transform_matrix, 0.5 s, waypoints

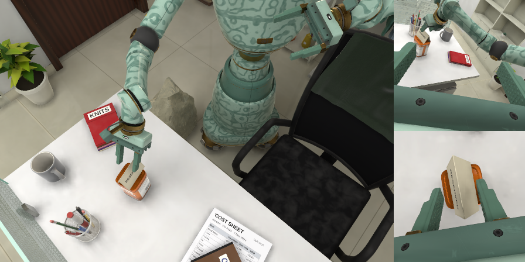R 632 -478 189, 46 -24 -86, -48 -88 -1, 45. L 407 -28 441, 21 -96 -18, -95 -24 18, 110. Camera 986 -267 977, -50 0 -87, 3 100 -2
right matrix: 0.748 -0.482 0.456 0.632 -0.415 -0.876 -0.245 -0.478 0.518 -0.006 -0.856 0.189; gripper: 0.045
left matrix: 0.216 -0.954 0.207 0.407 -0.132 -0.239 -0.962 -0.028 0.967 0.180 -0.177 0.441; gripper: 0.110

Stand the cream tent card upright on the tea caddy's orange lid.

right matrix: 0.749 -0.483 0.455 0.595 -0.416 -0.876 -0.244 -0.456 0.516 -0.007 -0.857 0.244
left matrix: 0.215 -0.954 0.208 0.407 -0.132 -0.239 -0.962 -0.028 0.968 0.179 -0.177 0.441
